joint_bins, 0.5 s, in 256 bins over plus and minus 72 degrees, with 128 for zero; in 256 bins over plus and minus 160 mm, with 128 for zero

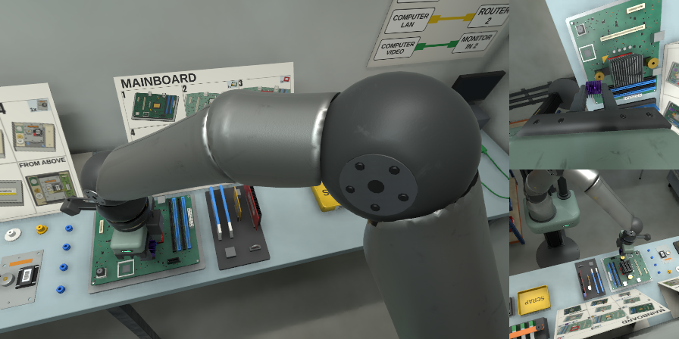R joints -28 34 21 98 -15 51 -25, 426 365 98, 0 -1 -100, 99 -17 0, 27. Torso joints 503. Base. Camera 135 258 668, 60 -20 -78, -24 -97 6

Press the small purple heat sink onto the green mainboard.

120 143 129 115 121 128 122 0 128 128 128 128
